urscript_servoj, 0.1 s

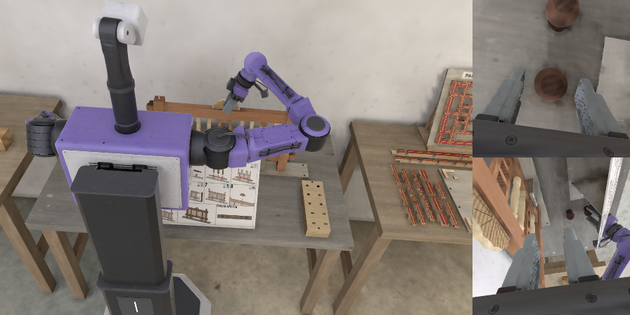R joints 102 80 89 116 -32 -101 -20, 429 -263 405, 0 42 -91, -100 1 1, 30. L joints 59 28 53 121 -20 98 91, 279 81 39, 47 0 -88, -1 -100 0, 60. Torso joints 827. Base. Camera -744 -264 1276, 72 -3 -69, 2 -100 7
servoj([1.7777, 1.3945, 1.5593, 2.0323, -0.5611, -1.7596, -0.3562]) # right
rq_move(174) # right
servoj([1.0329, 0.4937, 0.9215, 2.1182, -0.3485, 1.7036, 1.5881]) # left
rq_move(94) # left
set_torso([0.827])
set_base([0.000, 0.000, 0.0000])

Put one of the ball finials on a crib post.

servoj([1.0165, 0.4943, 0.9278, 2.0782, -0.3406, 1.6598, 1.5970]) # left
set_base([0.000, 0.000, 0.0002])
